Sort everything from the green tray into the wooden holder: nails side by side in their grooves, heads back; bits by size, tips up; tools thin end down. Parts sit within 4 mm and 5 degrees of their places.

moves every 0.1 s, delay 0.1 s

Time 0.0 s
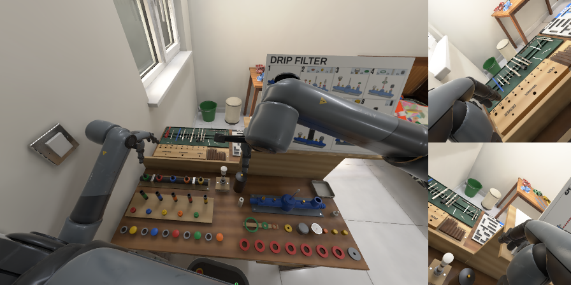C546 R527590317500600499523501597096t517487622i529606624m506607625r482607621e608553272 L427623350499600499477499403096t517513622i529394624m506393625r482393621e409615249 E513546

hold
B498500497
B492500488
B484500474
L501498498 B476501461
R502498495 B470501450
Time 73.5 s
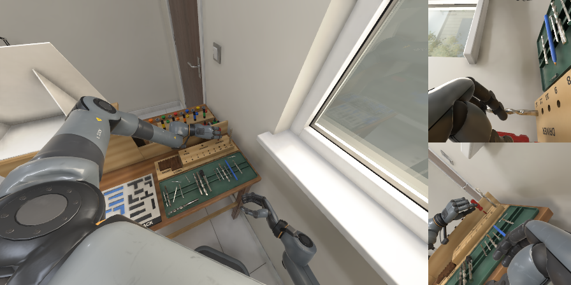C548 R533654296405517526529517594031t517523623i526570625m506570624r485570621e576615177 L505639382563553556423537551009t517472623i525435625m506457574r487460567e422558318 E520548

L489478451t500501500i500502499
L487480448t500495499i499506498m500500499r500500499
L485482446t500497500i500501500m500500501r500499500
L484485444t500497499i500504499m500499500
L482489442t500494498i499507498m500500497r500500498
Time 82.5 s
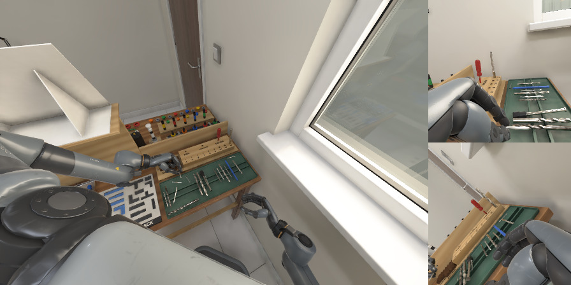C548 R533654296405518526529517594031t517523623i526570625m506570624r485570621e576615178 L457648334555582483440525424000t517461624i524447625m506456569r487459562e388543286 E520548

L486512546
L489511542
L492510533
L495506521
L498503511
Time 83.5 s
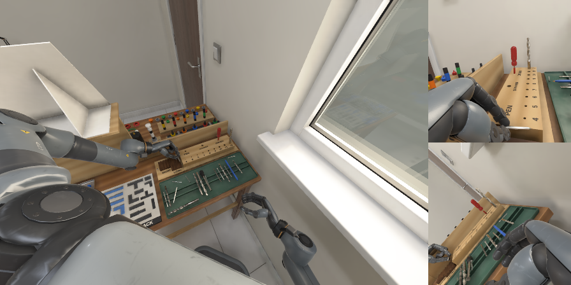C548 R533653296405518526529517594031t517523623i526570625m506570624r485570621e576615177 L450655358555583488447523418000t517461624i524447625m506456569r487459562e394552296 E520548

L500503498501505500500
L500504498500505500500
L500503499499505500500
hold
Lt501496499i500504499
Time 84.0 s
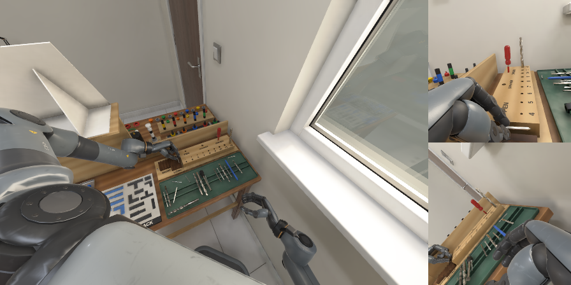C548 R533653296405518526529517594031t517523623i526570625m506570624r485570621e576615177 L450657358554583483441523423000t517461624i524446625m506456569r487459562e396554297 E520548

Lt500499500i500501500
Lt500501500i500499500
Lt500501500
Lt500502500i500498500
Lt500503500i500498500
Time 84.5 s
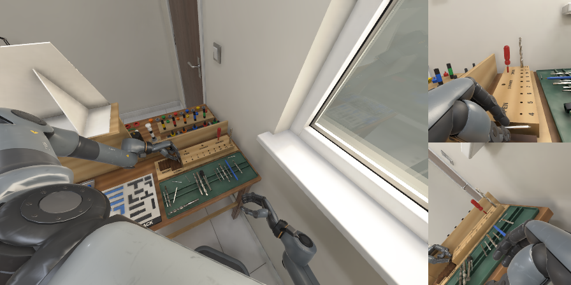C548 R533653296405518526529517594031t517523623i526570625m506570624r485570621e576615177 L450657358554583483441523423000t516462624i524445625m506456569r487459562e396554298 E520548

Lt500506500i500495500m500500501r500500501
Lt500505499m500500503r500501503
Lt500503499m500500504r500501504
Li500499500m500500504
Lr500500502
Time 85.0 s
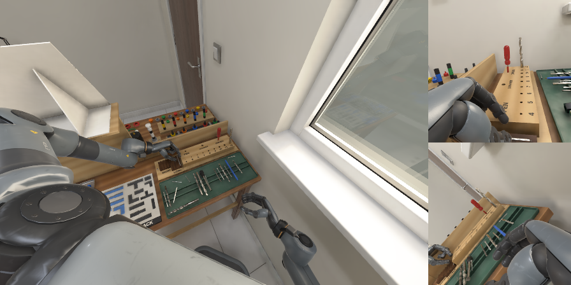C548 R533653296405518526529517594031t517523623i526570625m506570624r485570621e576615178 L450657358554583483441523423003t516467624i525441625m506456572r487460564e396554298 E520548

hold
Lt500499500r500500501
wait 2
L502498495
L505495488
L508491478
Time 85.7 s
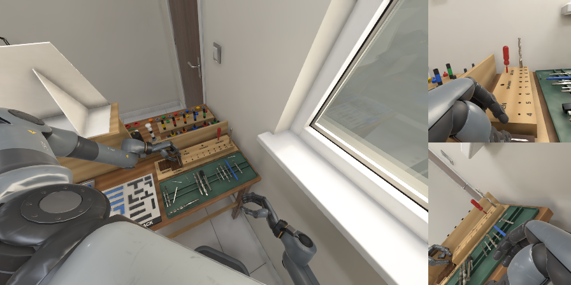C548 R533653296405518526529517594031t517523623i526570625m506570624r485570621e576615177 L450656356554583483441523423002t516467623i525440625m506456574r487460566e396553297 E520548

L511488469
L515485459
L518483450
L518483446
L517486445
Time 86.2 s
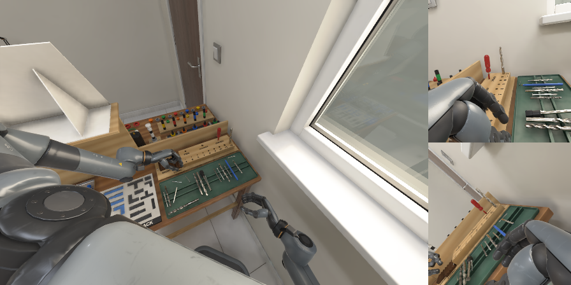C548 R533653296405517526529517594031t517523623i526570625m506570624r485570621e576615177 L458648335554583484441523423002t516467623i525440625m506456574r487460566e389544287 E520548

L513492451
L509496460501502500500
L505500475504510500500
L503501489507519501500
L502502495508524503500
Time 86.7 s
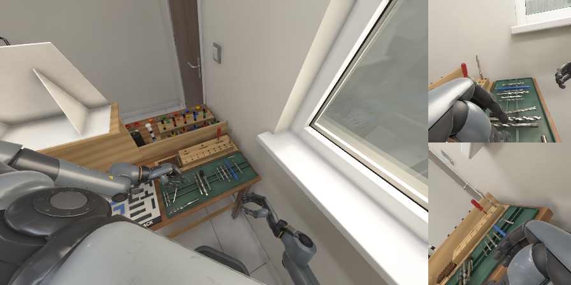C548 R533653296405517526529517594031t517523623i526570625m506570624r485570621e576615178 L463645315551584482434526430002t516467623i525440625m506456574r487460566e386537279 E520548

L501502496509524505500
L501501496510523505500
L502500496511523506500
L502500497511523508500
L501501497511523509500
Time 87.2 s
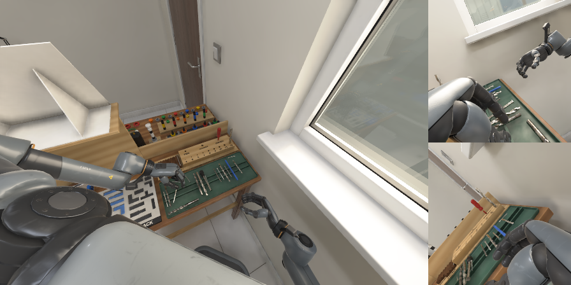C548 R533653296405518526529517594031t517523623i526570625m506570624r485570621e576615178 L463646312536591479410528466002t516467623i525440625m506456574r487460566e387539281 E520548

L502501497511523509500
L502500497510522510500e505498509
L502500496510522511500
L502501497510522511500
L501502496509523512500
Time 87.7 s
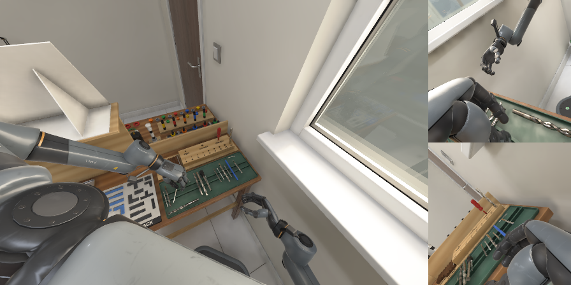C548 R533653296405518526529517594031t517523623i526570625m506570624r485570621e576615178 L463647311508599490402510516002t516467623i525440625m506456574r487460566e389539285 E520548

L501501496509523513500
L501502497509523513500
L501502497508524514500
L501502496508525515500
L501502496507526515500
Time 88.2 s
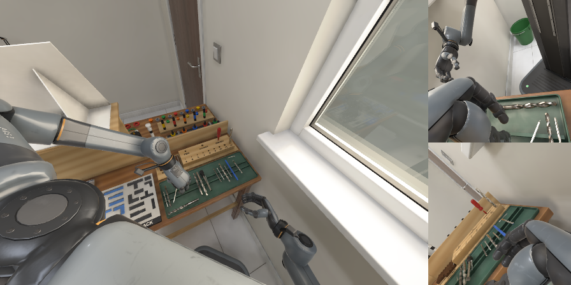C548 R533653296405518526529517594031t517523623i526570625m506570624r485570621e576615178 L463648310484598509419481556002t516467623i525440625m506456574r487460566e394539293 E520548

L501502497506527514500
L501502497505529514500e526501528
L500502496504530514500
L500502496503530514500
L500503496501531512500
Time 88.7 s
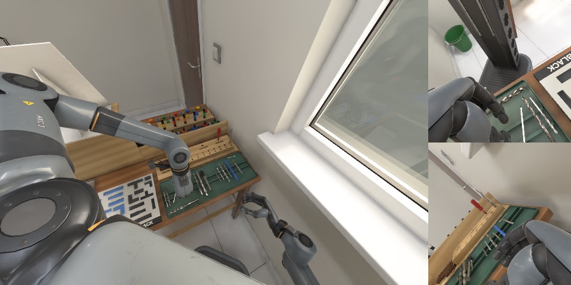C548 R533654296405518526529517594031t517523623i526570625m506570624r485570621e576615177 L462649309470590532467458585002t516467623i525440625m506456574r487460566e406540307 E520548

L499503496500532511500
L498502496499532510500e529501518
L498502497498532509500e527502515
L498502498496533508500
L497503497495533506500
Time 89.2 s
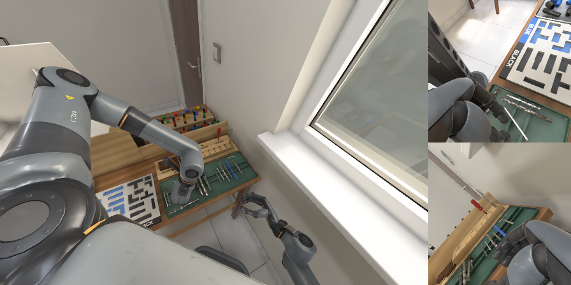C548 R533653296405518526529517594031t517523623i526570625m506570624r485570621e576615178 L462650308477585547523458588002t516467623i525440625m506456574r487460566e420542317 E520548

L496503498494533504500
L496502499493534504500
L496502499491533502500e507494502
L496504498491530501500
L497505498494520500500
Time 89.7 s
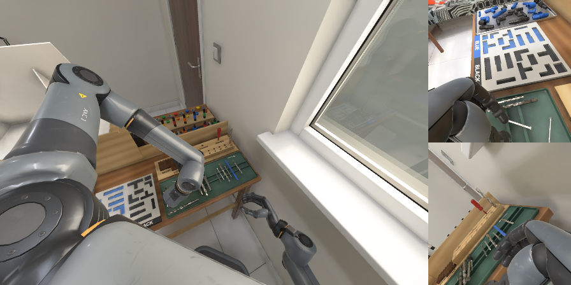C548 R533654296405518526529517594031t517523623i526570625m506570624r485570621e576615178 L461652307503591541578472556002t516467623i525440625m506456574r487460566e426542320 E520548

L497506497497509500500
L496507496499503500500
L497507496
L498504498
hold
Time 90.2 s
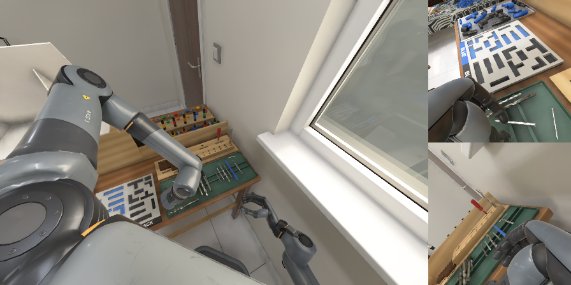C548 R533654296405518526529517594031t517523623i526570625m506570624r485570621e576615178 L459656305509593536585474545002t516467623i525440625m506456574r487460566e426542320 E520548

hold
hold
L498504502
L496508505
L494509508
L493510510
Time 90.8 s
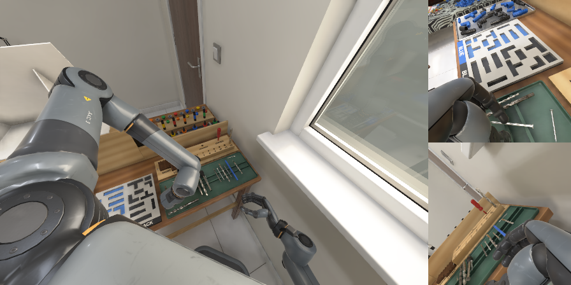C548 R533654296405518526529517594031t517523623i526570625m506570624r485570621e576615178 L458658306509593536585474545002t516467623i525440625m506456574r487460566e426543320 E520548

L495510507
L498510503
L500508501
L500505500
L500502500
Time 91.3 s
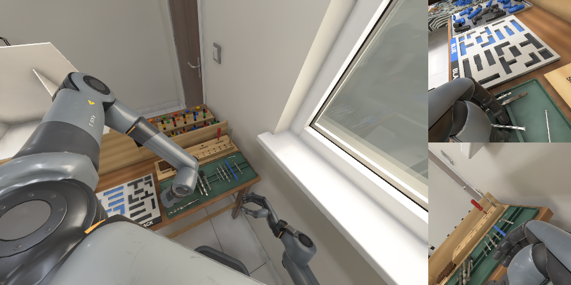C548 R533654296405518526529517594031t517523623i526570625m506570624r485570621e576615178 L456663309509593536585474546002t516467623i525440625m506456574r487460566e426546320 E520548

L500500500500500499500t501498500i500504500
L500500500499494497500t500495500i499506500
L500500500498488495500
L500500501497485494500t500496500i499507499
L500500501497485494500t500496500
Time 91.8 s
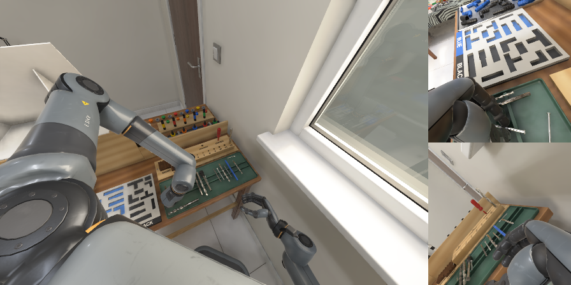C548 R533654296405518526529517594031t517523623i526570625m506570624r485570621e576615178 L456663309509593536580472553000t517463624i524445625m506456574r487460566e423546319 E520548

L501500500499491496500t501498499i500503499
Lt501496498i500504498m500500498r500500498
Lt501494498m500500497r500500497
Li500505499
Lt501495499m500500497r500500497
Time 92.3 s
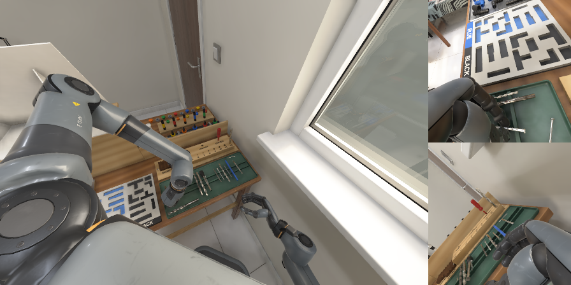C548 R533654296405518526529517594031t517523623i526570625m506570624r485570621e576615178 L457663309509593535570469564000t516462623i524447625m506456573r487460565e419545317 E520548

hold
L499499501
L500494502
L500488505499499500500
L499482516499497502500
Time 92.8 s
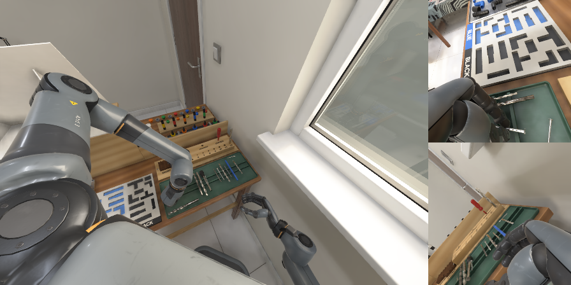C548 R533654296405518526529517594031t517523623i526570625m506570624r485570621e576615177 L457661310509593535570469564000t516462623i524447626m506456570r487460562e418545316 E520548

L498479528498494505500
L496481542497492507500m500500499r500499499e507491502
L494485551497490509500
L493491555498490509500
L493496554498491508500
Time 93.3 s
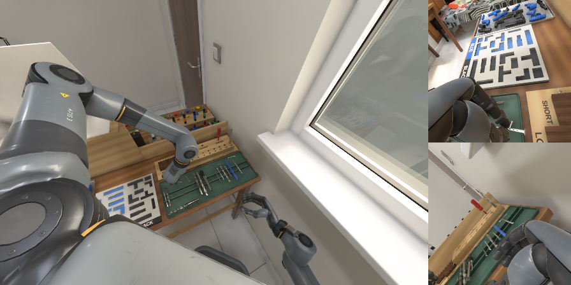C548 R533654296405518526529517594031t517523623i526570625m506570624r485570621e576615178 L454652330494595531563480575000t516462623i524447626m506456569r487459561e419539316 E520548

L492501550498492507500
L492506544499493506500
L493510535500495505500
L494512525
L495511515501499501500
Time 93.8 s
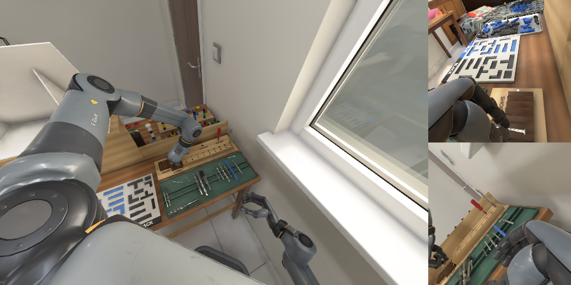C548 R533654296405518526529517594031t517523623i526570625m506570624r485570621e576615177 L449655353479594526555489583000t516462623i524447626m506456569r487459561e429547321 E520548

L497509506
L499505501
L499502500
hold
hold
L501501499500499500500
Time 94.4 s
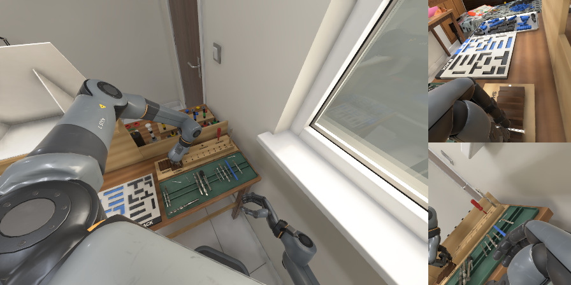C548 R533654296405518526529517594031t517523623i526570625m506570624r485570621e576615178 L448658356479594526554489583000t516462623i524447626m506456569r487459561e431551322 E520548

L501502499500498500500
L501503499500498500500
L501502499500498500500
L501501499
Lt502497499
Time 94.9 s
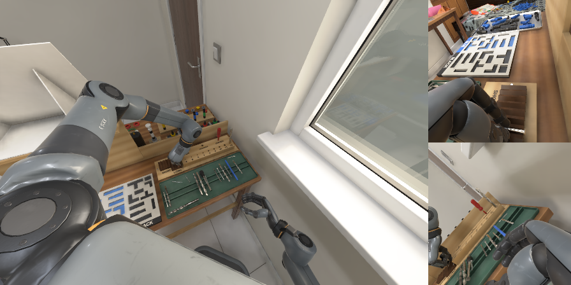C548 R533654296405518526529517594031t517523623i526570625m506570624r485570621e576615178 L449659356478594526552489585000t516462623i524447626m506456569r487459561e432552322 E520548

Lt501499500i500501500
Lt500501500i500499500
Li500498500
Lt499502500i500498500
Lt500502500i500497500
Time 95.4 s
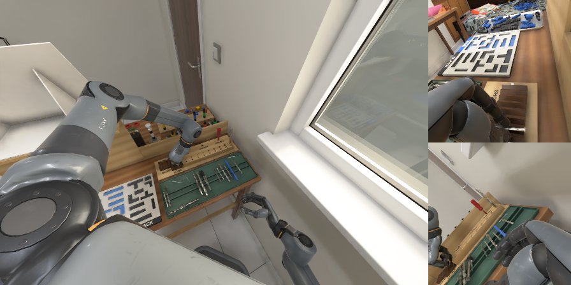C548 R533654296405518526529517594031t517523623i526570625m506570624r485570621e576615178 L449659355478594526551489585000t516463624i524446626m506456569r487459561e432552322 E520548

Lt500505500i501494500m500500501r500500501
Lt501503500m500500503r500501503
Lm500500504r500501504
Lm500500504r500500504
Li500500499r500500503
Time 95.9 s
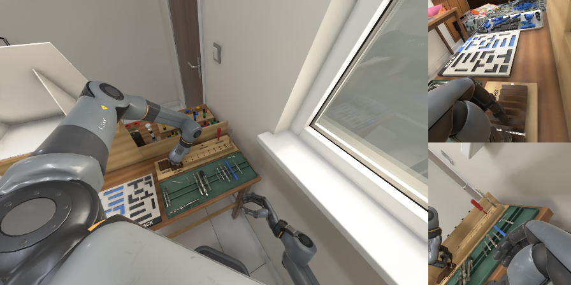C548 R533654296405518526529517594031t517523623i526570625m506570624r485570621e576615178 L449659355478594526551489585003t516467624i525440626m506456572r487460564e432552322 E520548

Lm500500502
hold
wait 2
L501495499t500504500i500496500
L502490495
L507486485500499498500
